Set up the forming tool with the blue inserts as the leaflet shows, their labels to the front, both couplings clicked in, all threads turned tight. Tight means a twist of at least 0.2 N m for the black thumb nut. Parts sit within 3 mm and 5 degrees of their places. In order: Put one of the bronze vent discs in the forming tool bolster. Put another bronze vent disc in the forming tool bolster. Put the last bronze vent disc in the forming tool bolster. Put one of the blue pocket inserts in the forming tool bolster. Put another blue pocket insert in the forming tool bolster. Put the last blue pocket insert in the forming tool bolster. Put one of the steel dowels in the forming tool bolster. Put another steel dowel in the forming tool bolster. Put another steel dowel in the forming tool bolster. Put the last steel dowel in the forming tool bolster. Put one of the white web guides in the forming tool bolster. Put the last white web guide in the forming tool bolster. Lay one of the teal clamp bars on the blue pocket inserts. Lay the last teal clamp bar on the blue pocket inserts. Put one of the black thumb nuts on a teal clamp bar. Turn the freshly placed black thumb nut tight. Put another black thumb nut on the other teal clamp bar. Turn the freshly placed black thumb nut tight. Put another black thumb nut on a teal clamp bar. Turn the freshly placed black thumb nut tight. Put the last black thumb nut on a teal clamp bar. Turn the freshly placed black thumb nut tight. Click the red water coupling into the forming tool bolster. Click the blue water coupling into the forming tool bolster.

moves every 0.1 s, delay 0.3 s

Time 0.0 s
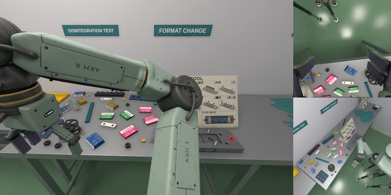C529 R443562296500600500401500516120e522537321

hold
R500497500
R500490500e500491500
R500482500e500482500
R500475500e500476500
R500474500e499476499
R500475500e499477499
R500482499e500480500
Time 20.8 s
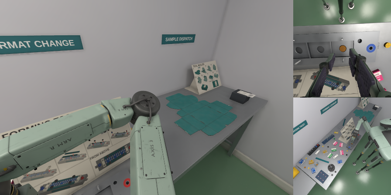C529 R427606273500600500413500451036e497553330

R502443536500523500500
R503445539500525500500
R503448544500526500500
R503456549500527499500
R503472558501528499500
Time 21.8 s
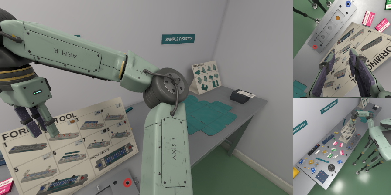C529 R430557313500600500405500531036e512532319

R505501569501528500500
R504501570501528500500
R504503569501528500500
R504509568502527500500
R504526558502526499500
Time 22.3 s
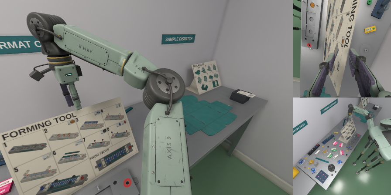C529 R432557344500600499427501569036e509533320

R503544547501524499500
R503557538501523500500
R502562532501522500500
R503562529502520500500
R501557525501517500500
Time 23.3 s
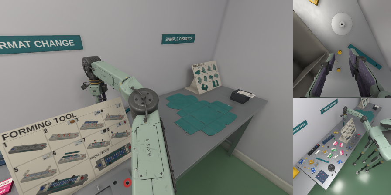C529 R435594391500600499501501600036e498552330

hold
hold
hold
hold
hold
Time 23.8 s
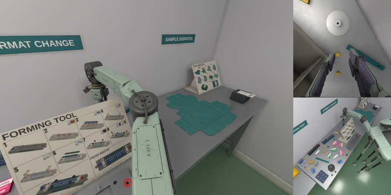C529 R435599393500600500506500600036e498555331

R500500499
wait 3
B499501501
B498503502
B497507505
B495510508
B494514510
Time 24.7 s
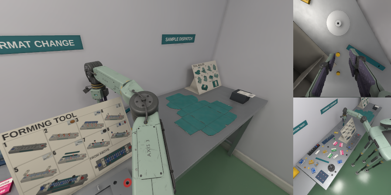C529 R434599392500600500506500600036e498555330

B492518513
B490521515
B488524518
B487527519
B486530522
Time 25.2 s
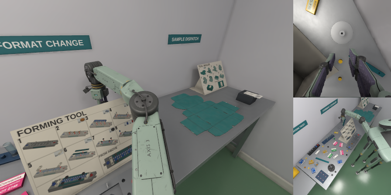C529 R434599393500600500506500600036e498555331

B485533524
B483535526
B482538528
B480540530
B480542531
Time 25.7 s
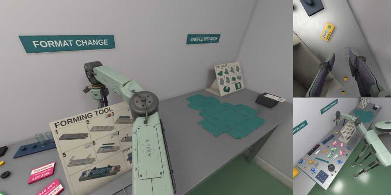C529 R435599392500600500505500600036e498555330

B479544532
B478545533
B478545533
R500499500 B477546534
B477547534
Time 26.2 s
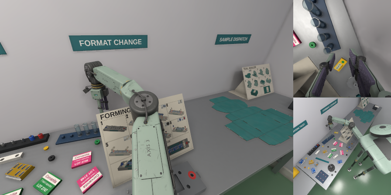C529 R434599392500600500506500600036e498555331

B477548535
B477548535
B477547535
B477547534
B478546534
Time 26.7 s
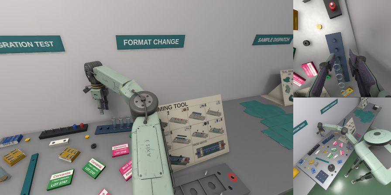C529 R434599393500600500506500600036e498555330

B479544532
B479542531
B480541530
B481539529
B482537528
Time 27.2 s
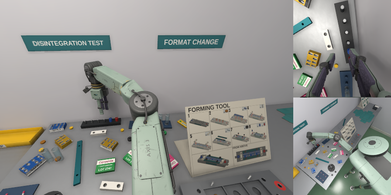C529 R434599393500600500505500600036e494555330

B483535526
B485532524
B486530521
B488526519
B489523516
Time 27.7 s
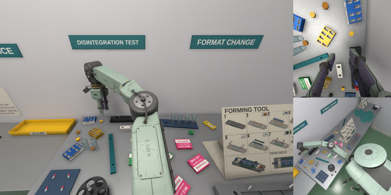C529 R435599393500600500505500600036e495555330

B491519514
B492517512
B494513510
B496509507
B498505504
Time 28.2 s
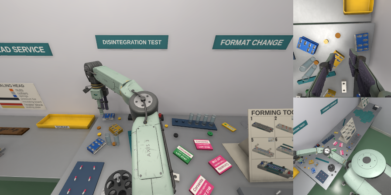C529 R434599393500600500506500600036e498555330

hold
hold
hold
R499530498
R498557497
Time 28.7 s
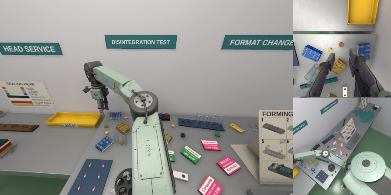C529 R434599393500600500506500600036e498555330

R499564497
R499548499
R500533499
R500524500
R500517500
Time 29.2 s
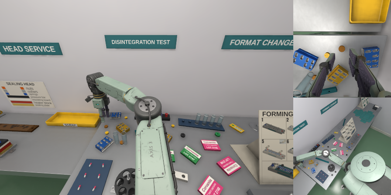C529 R434613392500600500505500600036e502562333

R500511500
R500506500
R500503500500500500484
hold
hold
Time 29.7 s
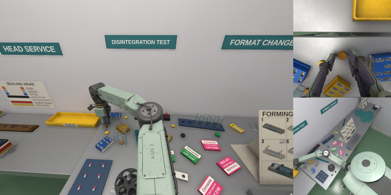C529 R434628392500600500505500600036e503568334

hold
hold
hold
hold
hold
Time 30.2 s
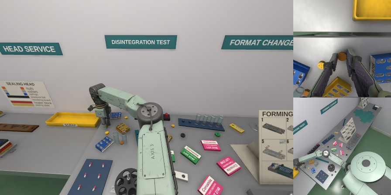C529 R434629391500600500505500600022e503568334

R500484500
R501467500
R506450497500503500500
R514444492500505500500
R532453484500507500500
R548467476500509500500
R560484471499511500500
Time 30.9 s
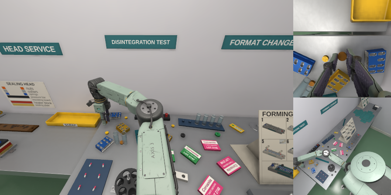C529 R435617391500600500507500600022e503562333

R563493469499511500500
R565499467499512500500
R564501467499513500500
R565501467498513500500
R563501468498513500500
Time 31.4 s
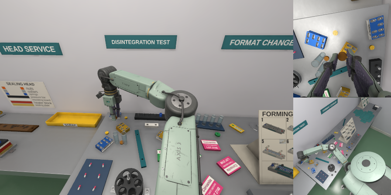C529 R458602380500600501522499597022e530551325

R565501467499514500500e553501457
R564501467499515499500e551512457
R564501467499515500500e547514454
R565501467499516500500
R564500468499515500500
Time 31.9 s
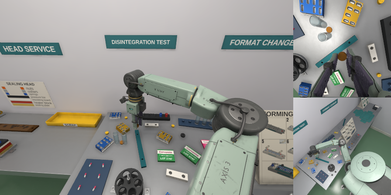C529 R490602363499600501544499590022e560549306

R564500467499515500500
R564501467499516500500
R564501467499516500500e519500439
R563501468499516499500e513497439
R563500468499516499500
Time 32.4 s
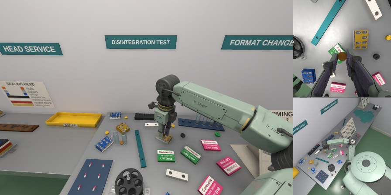C529 R522602347499600501566500575022e581553279

R564500468499516500500
R564500468500515500500
R563501469500515500500
R563500468499515499500
R563500468499514499500
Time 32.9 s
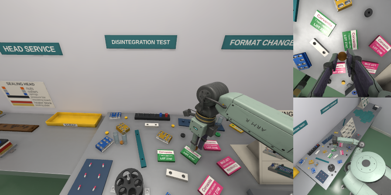C529 R555602330500600500584500553022e589555248

R562500468499514499500
R564500468500514500500
R564500468500514500500
R563501468500513499500e494500480
R563501468499512499500e494495485
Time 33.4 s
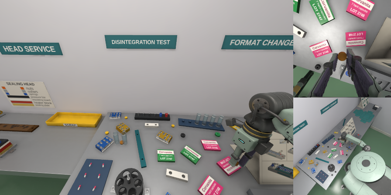C529 R584602316500600500594500533022e588559226

R563500469500511499500
R564500469500511499500
R560502470500510499500
R557504472499509499500
R542510479499506499500
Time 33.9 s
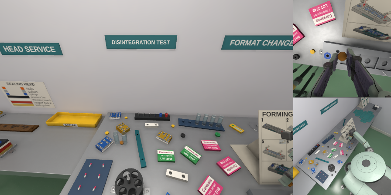C529 R619602298499600500600501508022e586560216

R528514487500504499500
R514512495
R505505499500501499500
R500500501
hold
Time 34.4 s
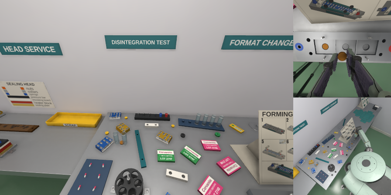C529 R642605285499600500600501495022e587562218

hold
hold
R500500501
R500500502
hold
hold
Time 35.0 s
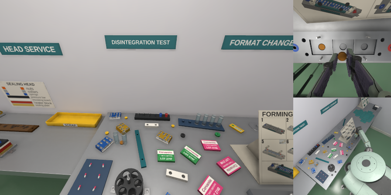C529 R645607285500600500600500494022e587563218

hold
R502514501
R503527503
R503531503
R501524502
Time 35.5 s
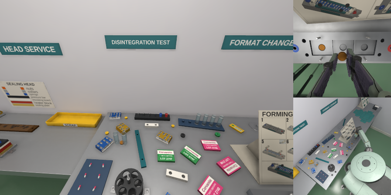C529 R645607285500600500600500494022e587563218

R500516500
R500512499
R500509500
R500508500
R500506500
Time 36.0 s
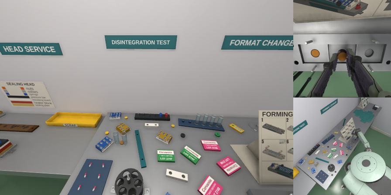C529 R646619286500600500600500494022e588569218

R500504500
R500503500
R500502500
hold
R500501500
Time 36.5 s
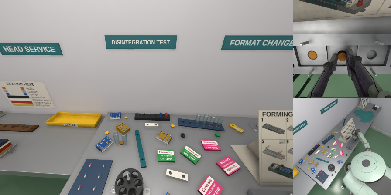C529 R646623286500600500600500494022e588570217

hold
hold
R500500500500500500507
hold
hold
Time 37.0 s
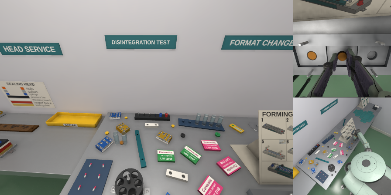C529 R646624286500600500600500494022e588571217

hold
hold
hold
R500485500
R498469501500500500505
R490455505500499500500
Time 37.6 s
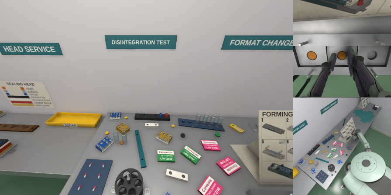C529 R646624286500600500600500494029e588571217

R478453510500498500500
R462464518500497500500
R447477524500496500500
R439491528500495500500
R438497529500495501500
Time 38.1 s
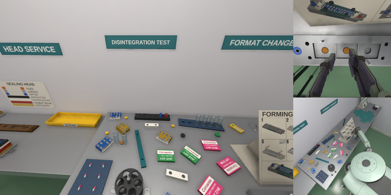C529 R640606289500600500600500495034e587563218

R438501529500495501500
R438501529500495501500
R437501529500495501500
R437500530500494501500
R437500530500494501500
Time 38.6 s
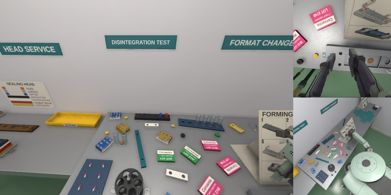C529 R610602303501600500600499504034e585558217

R438501529500494501500
R438501529500494501500
R438500530501494501500
R437500530501493501500
R437500529500493501500
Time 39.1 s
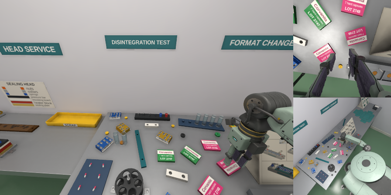C529 R581602316501600499599499513034e587554227

R439501529500494501500
R438501529500494501500e498506557
R438500529501494501500e495509560
R438500529501494501500e488502559
R439500529501494500500e480493558
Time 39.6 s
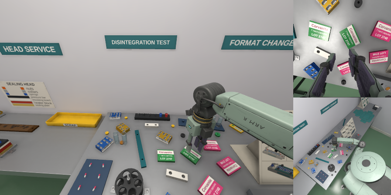C529 R546602332501600499597499525034e586548249

R437500529500494500500e478505563
R437500530500495501500e474509563
R439501528500495501500e469505557
R439500528501495501500
R439499529501495500500
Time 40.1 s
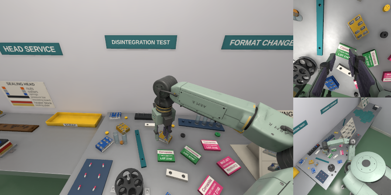C529 R514602347501600499594500535034e579549280

R442500528501496500500
R446500526501497501500
R455500521501497501500
R470500515
R484500508
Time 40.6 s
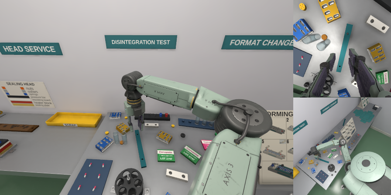C529 R483602361501600499590500543034e559549307

R495500504
hold
hold
hold
hold
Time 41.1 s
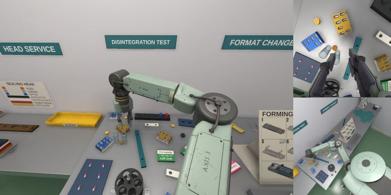C529 R472602366500600500590500544034e547549316

R499505499500499501500
R498510498499498502500
R498519498
R499526499
R500531500
R500532500
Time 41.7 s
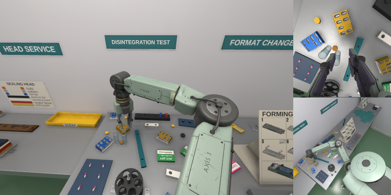C529 R472605365498600499589502546034e548550316

R500530500
R500527500
R500521500
R500516500
R500511500
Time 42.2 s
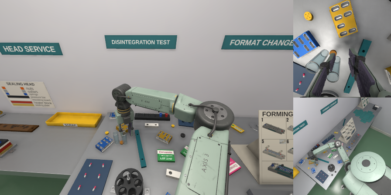C529 R471620365498600499589502546034e549557318

R500508500
R500505500
R500504500
hold
hold
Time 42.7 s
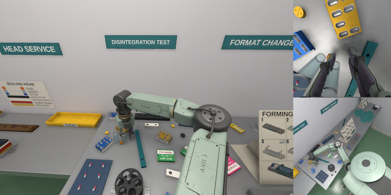C529 R471627365498600499589502546034e549560319

hold
R500503502
R500502503
R501502506
R501502509
R502502510
R502502510
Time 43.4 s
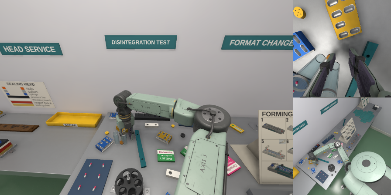C529 R471627366498600499589502546034e549561319

R502502510
R501502510
R501502509
R501502507
R501502505
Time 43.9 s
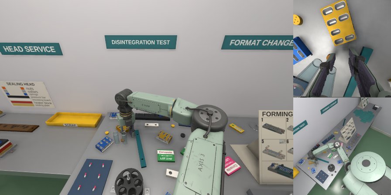C529 R472627370498600499589502546034e548562320

R501502504
R501500502
R501498501500500499503
R500492500
R499486499501501500500
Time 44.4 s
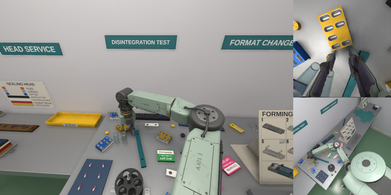C529 R472627374498600499589503546035e547562321

R494484495501508499500
R490487490501515498500
R486491488500518498500
R488495489500517500500
R491498493500512500500
